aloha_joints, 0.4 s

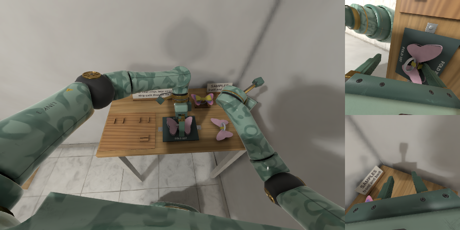R joints 35 12 -31 98 8 -117 -77, 584 -264 137, 61 -59 -54, -70 -72 -1, 48. L joints 82 5 -98 57 141 -105 3, 455 12 59, -46 -9 -88, 87 15 -47, 110. Torso joints 337. Base. Head 7 53. Camera 140 9 560, 59 7 -80, 12 -99 0
[1.430, 0.080, -1.718, 0.988, 2.457, -1.832, 0.050, 1.00, 0.604, 0.202, -0.539, 1.714, 0.147, -2.043, -1.342, 0.44, 0.337, 0.000, 0.000, 0.000, 0.123, 0.927]

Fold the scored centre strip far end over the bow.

[1.443, 0.095, -1.718, 1.036, 2.465, -1.831, 0.078, 1.00, 0.604, 0.202, -0.540, 1.713, 0.147, -2.042, -1.342, 0.44, 0.337, 0.000, 0.000, 0.000, 0.121, 0.926]
